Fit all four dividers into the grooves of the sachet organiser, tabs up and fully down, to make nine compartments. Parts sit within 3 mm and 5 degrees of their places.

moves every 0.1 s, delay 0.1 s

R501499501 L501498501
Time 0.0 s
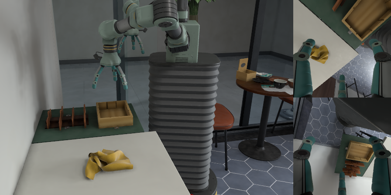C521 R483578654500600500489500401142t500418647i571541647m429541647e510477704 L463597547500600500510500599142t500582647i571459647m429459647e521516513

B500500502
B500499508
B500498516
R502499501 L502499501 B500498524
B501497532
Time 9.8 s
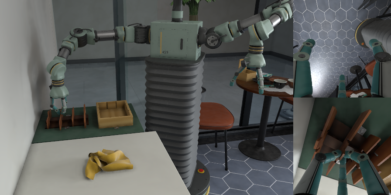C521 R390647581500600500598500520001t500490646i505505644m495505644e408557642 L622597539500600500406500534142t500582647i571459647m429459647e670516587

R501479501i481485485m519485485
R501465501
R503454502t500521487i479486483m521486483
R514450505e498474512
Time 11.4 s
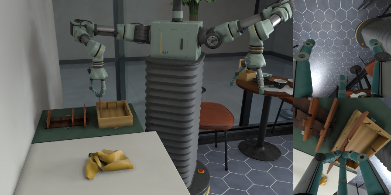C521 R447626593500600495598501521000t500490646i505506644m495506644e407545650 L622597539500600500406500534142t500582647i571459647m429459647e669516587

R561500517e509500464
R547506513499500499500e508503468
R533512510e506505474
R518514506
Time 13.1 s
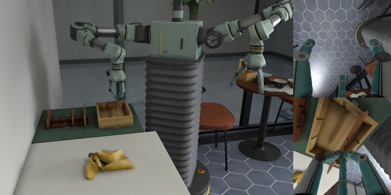C521 R465630598501600494598500520000t500490646i505506644m495506644e410547638 L622597539500600500406500534142t500582647i571459647m429459647e670516587

R501494499499501503500
hold
R500498500500501502500
hold
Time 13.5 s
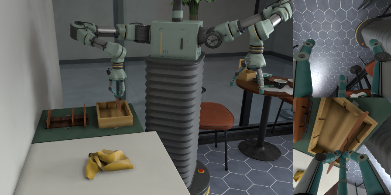C521 R465629597499600493598503520000t500490646i505506644m495506644e410546637 L622597539500600500406500534142t500582647i571459647m429459647e669516587

hold
hold
R500501501
R500502501501500501500
R500504501
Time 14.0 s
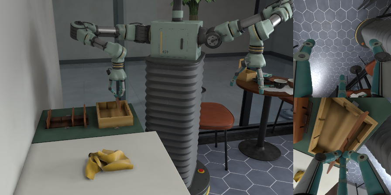C521 R465630597498600493598503519000t500490646i505506644m495506644e410547636 L622597539500600500406500534142t500582647i571459647m429459647e669516587

R500504501
R500507501
R500509501
R500510502
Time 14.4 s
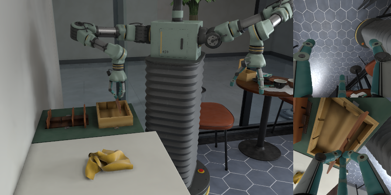C521 R465632597498600494598503519000t500490646i505506644m495506644e411548635 L622597539500600500406500534142t500582647i571459647m429459647e669516587

R500509502501499500500
R500509501502500500500
R500509499504500501500
R501514498504500501500
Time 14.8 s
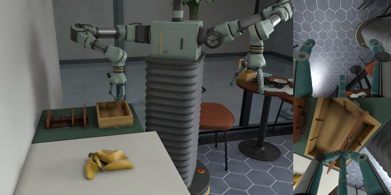C521 R465635597498600496598503520000t500490646i505506644m495506644e411549634 L622597539500600500406500534142t500582647i571459647m429459647e670516587

R501518498504500501500
R501521499
R500521500
R500517501e504509493
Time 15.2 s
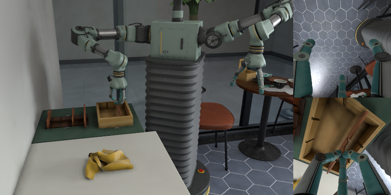C521 R466641596497600500598503520000t500490646i505506644m495506644e412553630 L622597539500600500406500534142t500582647i571459647m429459647e670516587

R500514501500500500500
R500508501
hold
hold
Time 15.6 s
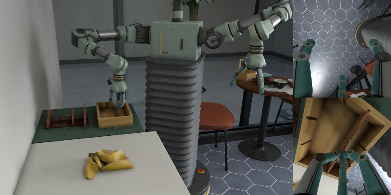C521 R466644596497600500598503520000t500490646i505505644m495506644e413555628 L622597539500600500406500534142t500582647i571459647m429459647e669516587

hold
R500501501t500511494i489492492m511492492
R500500501t500499500i499500500m501500500
R500499501t500498500i501501500m499501500
R499497501t500498500i502501500m498501500
R499489501t500497499i503501499m497501499
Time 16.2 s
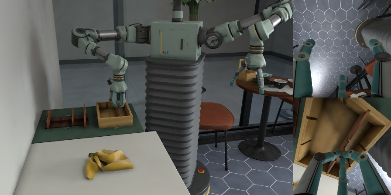C521 R466645596497600500598503520004t500488646i507506645m494507645e413555628 L622597539500600500406500534142t500582647i571459647m429459647e669516587

R498479501t500492499i507503500m493503500
R490470499t500491500i509504501m491504501
R478468497i508503502m491503502
R460475493500500499500i506502502
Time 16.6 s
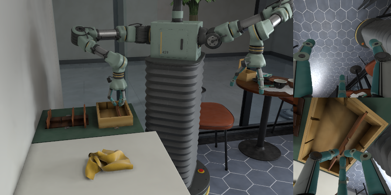C521 R464639596497600500598503520020t500479646i514510645m486510645e412550632 L622597539500600500406500534142t500582647i571459647m429459647e669516587

R445485489
R435494487e488493538
R430498486500500499500e491495533
R429499485i501500500e493501527
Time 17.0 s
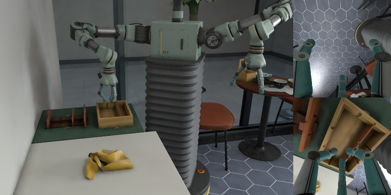C521 R448634593498600500598502520027t500478646i518511646m482511646e408547644 L622597539500600500406500534142t500582647i571459647m429459647e669516587

R429499485m499500500e494506523
R430498485499499499500
R431499486
R434501487
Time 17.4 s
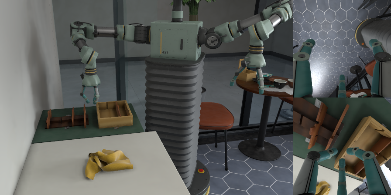C521 R426634588499600500598501520028t500478646i519511647m481511646e406549651 L622597539500600500406500534142t500582647i571459647m429459647e669516587

R441504488
R455510492500500500500
R471516495
R485514498
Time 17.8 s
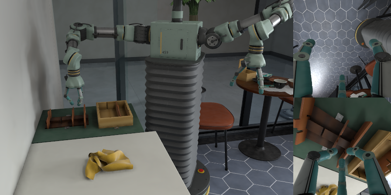C521 R409635585500600500598500520028t500478646i519511647m481511646e406550651 L622596539500600500406500534142t500582647i571459647m429459647e669516587

hold
hold
R500500501
hold
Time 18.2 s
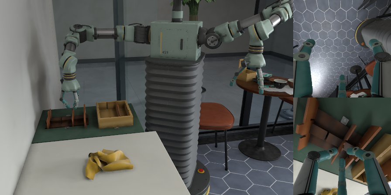C521 R405639584500600500598500520028t500478646i519511647m481511646e406552649 L622597539500600500406500534142t500582647i571459647m429459647e669516587

hold
R501505501t500504500i496498500m503498500
R501512500
R501517500i496498500m503498500
R501518500t500504501i496497500m504498501
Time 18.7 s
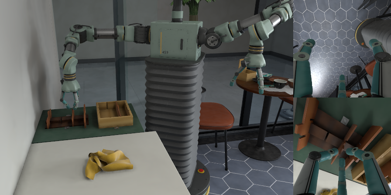C521 R405642584500600500598500520021t500481646i516509647m484509646e407554649 L622597539500600500406500534142t500582647i571459647m429459647e669516587

R501514501i496497500
R501510501t500504500i496497500m504498500
R500505501t500506500i495498500m505497500
R500502501i495498500m505497500
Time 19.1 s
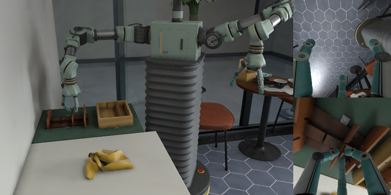C521 R405646584500600500598500520012t500485647i512506647m487507647e407556647 L622597539500600500406500534142t500582647i571459647m429459647e669516587

Rt500505500i495497500m505497500
Rt500500499i495496499m501499499
Rt500499499i495496499
R500498501t500511495i490493493m511493493
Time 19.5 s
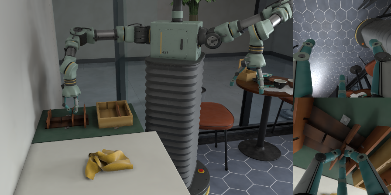C521 R405647584500600500598500520006t500487647i507505647m491506647e407556647 L622597539500600500406500534142t500582647i571459647m429459647e669516587

R500490501t500521490i482488486m521487486
R501479501t500526485i477485479m527484479
R501464501i477484479
R502454501500498500500t500523486i476484479
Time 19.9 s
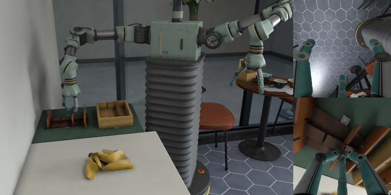C521 R405645584500600500598500520000t500490647i505505646m494505645e407555648 L622597539500600500406500534142t500582647i571459647m429459647e669516587

R505452501499493500500
R510458502499486500500e500480507
R517471503499480499500e500485505
R524482503499477499500e501488500
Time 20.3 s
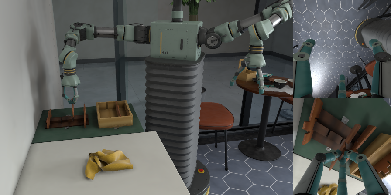C521 R407630584500600499596500528000t500490647i505505646m494505645e406548652 L622597539500600500406500534142t500582647i571459647m429459647e669516587

R528491503499475499500e501493499
R531495503499475499500
R532497503499474499500
R532497504499474499500
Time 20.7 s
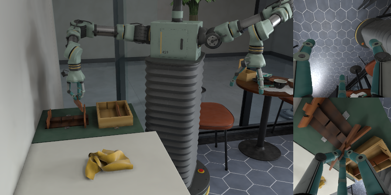C521 R415627584501600498585500553000t500490647i505505646m494505645e406546653 L622597539500600500406500534142t500582647i571459647m429459647e669516587

R531498504499474499500
R531498504499474499500
R531498503499475499500
R532498503499475499500
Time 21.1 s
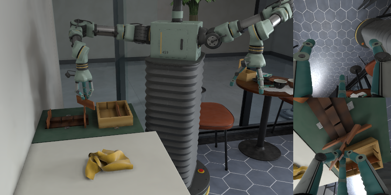C521 R425627585503600498567500574000t500490647i505505646m494505645e407545651 L622596539500600500406500534142t500582647i571459647m429459647e669516587

R532498503499475498500
R532499503499474498500
R531499503499474498500
R531498503499474498500
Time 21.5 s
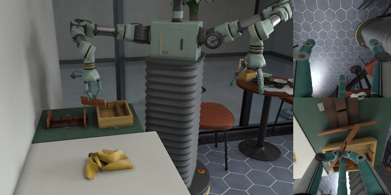C521 R435627585505600498544500590000t500490647i505505646m494505645e407545648 L622597539500600500406500534142t500582647i571459647m429459647e669516587

R531498504499474499500
R532498504499474498500
R532499503500474499500e506493480
R531499503500475498500
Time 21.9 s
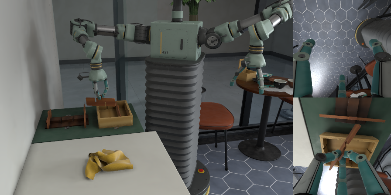C521 R445626586507600498517500599000t500490647i505505646m494505645e408544644 L622597539500600500406500534142t500582647i571459647m429459647e669516587

R531499503500475498500
R530500503500476498500
R526506503500479499500
R520512503500485499500
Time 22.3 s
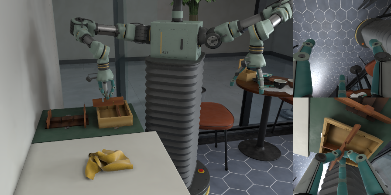C521 R455627586509600501490500600000t500490647i505505646m494505645e410542638 L622597539500600500406500534142t500582647i571459647m429459647e669516587

R513514502
R507511502
hold
R500502501
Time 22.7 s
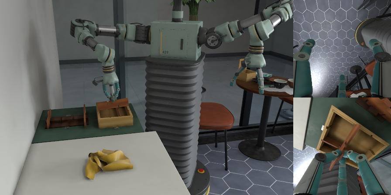C521 R459631587509600502480500598000t500490647i505505646m494505645e411544635 L622597539500600500406500534142t500582647i571459647m429459647e669516587

hold
hold
hold
R500500502498500499500
R500502503496500499500
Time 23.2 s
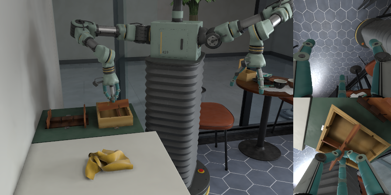C521 R459631587509600502480500598000t500490647i505505646m494505645e411544635 L622597539500600500406500534142t500582647i571459647m429459647e669516587

R500504503
R500505503
R499507502
R500510501
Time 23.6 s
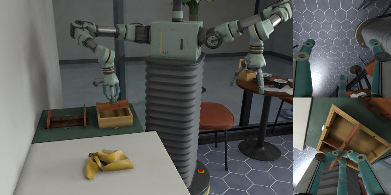C521 R459633587510599498480504598000t500490647i505505646m494505645e410546636 L622597539500600500406500534142t500582647i571459647m429459647e669516587

R499510501
R499509501499500502500
R500508501499500504500
R502509502498500506500
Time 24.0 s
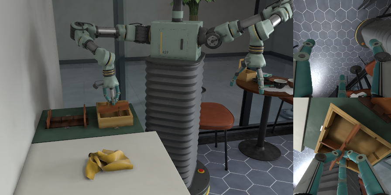C521 R459636587509600498480504598000t500490647i505505646m494505645e410548636 L622597539500600500406500534142t500582647i571459647m429459647e669516587

R504513502498500506500
R504518502498500506500
R503521502e506509485
R502521501
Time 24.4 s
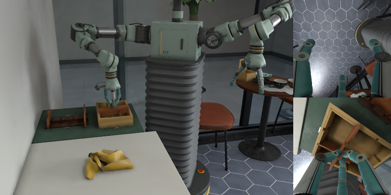C521 R460641587503600497480504598000t500490647i505505646m494505645e412550631 L622597539500600500406500534142t500582647i571459647m429459647e669516587

R501518501
R500514502
R500508501
hold
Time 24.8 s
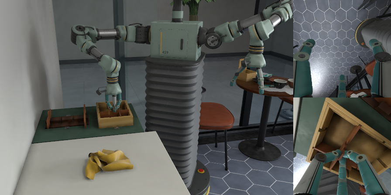C521 R460646587502600496480504598000t500490647i505505646m494505645e413552629 L622597539500600500406500534142t500582647i571459647m429459647e669516587

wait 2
R500500501t500512494i487491491m513492492
R500499501t500499500i499500500m501500500
Rt500498500i501501500m499501500
R500497502t500497500i502501500m498501500
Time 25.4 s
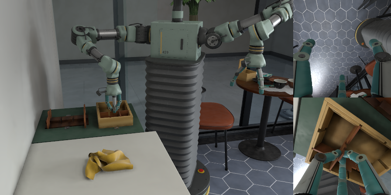C521 R460647587502600496480504598003t500488647i506506647m494506646e413552629 L622597539500600500406500534142t500582647i571459647m429459647e669516587

R500489502t500497499i503501499m497501499
R499479502500499500500t500493499i508503499m492504500
R492470501500494500500t500492500i510504500m486506501e496487512
R482467499500487500500i509504500m489505501e493487520
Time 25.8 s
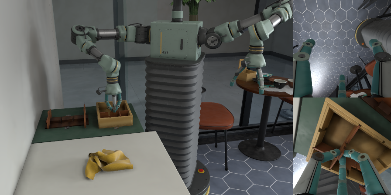C521 R460643587502600496480504598013t500483646i511508646m489508645e412550631 L622597539500600500406500534142t500582647i571459647m429459647e669516587

R470475497501481500500m494503501e491488524
R460485495500477500500i503501500
R453494494500476501500e492499523
R450498494500475501500e492503523
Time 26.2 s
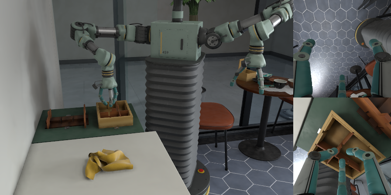C521 R453636586502600497464504593027t500478647i518511646m481511646e410547637 L622597539500600500406499534142t500582647i571459647m429459647e669516587

R449499494500475501500m500499500
R449499495500475501500
R450498495500475501500e496505513
R450498494500474501500e497504510
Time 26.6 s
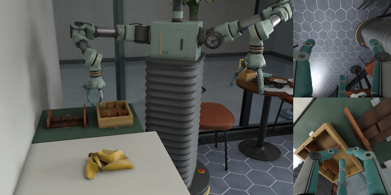C521 R435636584503600498438503578028t500478647i519511646m481511646e408548645 L622597539500600500406500534142t500582647i571459647m429459647e669516587

R450499495500474501500e498504506
R450500494500474501500e499503503
R450499495500474501500e500502499
R450499495500474501500e501500496
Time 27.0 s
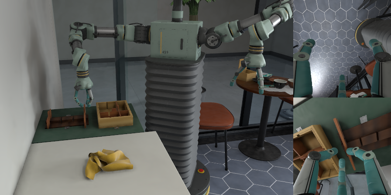C521 R419636583503600499419503558028t500478647i519511646m481511646e407549648 L622597539500600500406500534142t500582647i571459647m429459647e669516587

R450499495500475501500
R450498494500475502500
R450498494500475502500
R450498494500474502500
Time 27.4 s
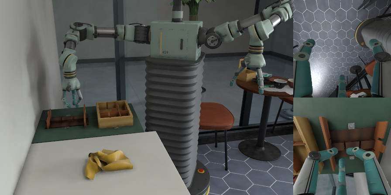C521 R403636581502600500406502534028t500478647i519511646m481511646e407549646 L622597539500600500406500534142t500582647i571459647m429459647e669516587

R450499495500474501500
R450499494499474501500
R450499494499474501500
R452500494499475501500
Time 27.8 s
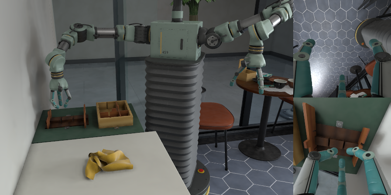C521 R388636579501600500400501507028t500478647i519511646m481511646e409551641 L622597539500600500406500534142t500582647i571459647m429459647e670516587

R460505496500477501500
R470510497500481501500
R482510499500487501500
hold
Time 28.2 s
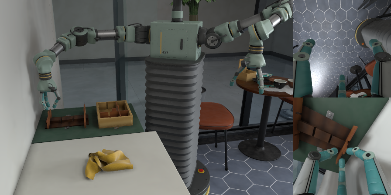C521 R376638578501600500401501486028t500478647i519511646m481511646e410555635 L622596539500600500406500534142t500582647i571459647m429459647e670516587

hold
hold
hold
hold
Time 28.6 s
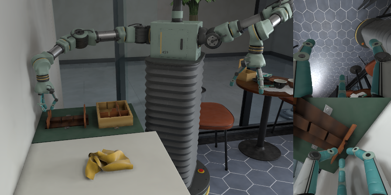C521 R373640578500600500402500480028t500478647i519511646m481511646e411557633 L622597539500600500406500534142t500582647i571459647m429459647e670516587

hold
hold
R501498501
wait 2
R501504501t500505500i497498500m504498500
R501510501
R501515501t500505500i497498500m504498500
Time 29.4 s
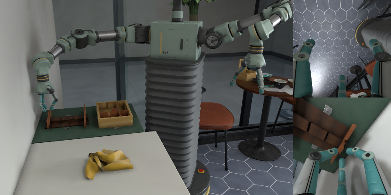C521 R373641578500600500402500480022t500482647i517510646m483509646e411557632 L622596539500600500406500534142t500582647i571459647m429459647e670516587

R501517501t500505500i496498500m504498500
R501514502t500505500m504498500
R501511501t500505500i496498500m504498500
Rt500505500i496498500m504498500
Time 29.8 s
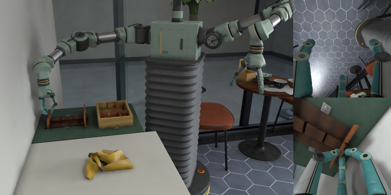C521 R374646578501600500402501480012t500487647i513508646m487507647e412561631 L622597539500600500406500534142t500582647i571459647m429459647e670516587

Rt500506500i496498500m504497500
Rt500500499i496497500m499500500
Ri496497500
Ri495496500
